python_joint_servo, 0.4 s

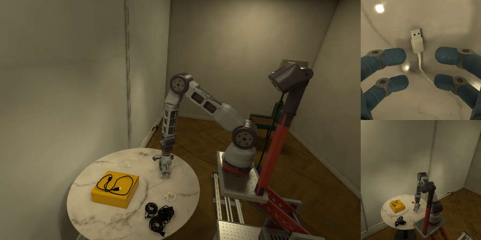R joints 14 56 121 -148 -3 -165, 653 -99 31, 1 3 -100, 48 -88 -2, 30, tips 18 -23 131, 18 23 131, -18 24 131, -18 -23 130. Torso joints 505. Base. Camera 499 826 835, 8 -92 -39, -99 -13 9
arm.servo_j([0.246, 0.977, 2.113, -2.582, -0.054, -2.880])
arm.gripper.move(0.030)
arm.move_thumb(0.018, -0.023, 0.131)
arm.move_index(0.018, 0.023, 0.131)
arm.move_middle(-0.018, 0.024, 0.131)
arm.move_ring(-0.018, -0.023, 0.130)
torso.move(0.505)
base.move(0.000, 0.000, 0.000)

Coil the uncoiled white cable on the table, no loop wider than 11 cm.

arm.servo_j([0.245, 0.957, 2.127, -2.624, -0.054, -2.840])
arm.gripper.move(0.031)
arm.move_thumb(0.018, -0.024, 0.131)
arm.move_index(0.018, 0.024, 0.130)
arm.move_middle(-0.018, 0.023, 0.131)
arm.move_ring(-0.018, -0.024, 0.130)
base.move(0.000, 0.000, 0.001)
